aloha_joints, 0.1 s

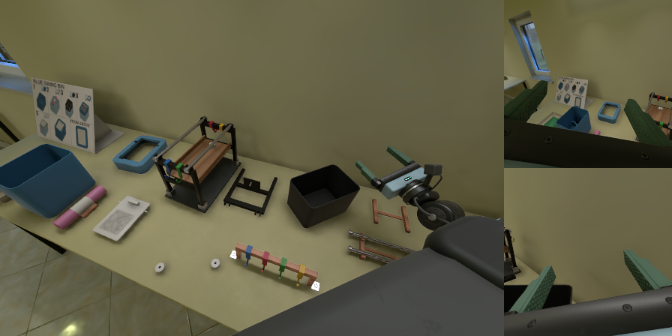R joints -22 58 22 110 -99 -17 -37, 461 -538 237, 100 0 4, -2 -96 27, 98. L joints 92 111 -34 137 -108 37 27, 405 401 619, 99 -12 -7, -13 -92 -37, 110. Torso joints 457. Base. Head -20 44. Camera 160 -28 637, 68 -25 -70, -34 -94 0
[1.606, 1.946, -0.595, 2.388, -1.878, 0.639, 0.463, 1.00, -0.378, 1.020, 0.383, 1.912, -1.732, -0.297, -0.640, 0.89, 0.457, 0.000, 0.000, 0.000, -0.348, 0.769]

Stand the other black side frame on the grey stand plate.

[1.607, 1.945, -0.593, 2.387, -1.876, 0.638, 0.462, 1.00, -0.166, 1.063, 0.223, 1.897, -1.461, -0.231, -0.732, 0.89, 0.457, 0.000, 0.000, 0.000, -0.348, 0.769]
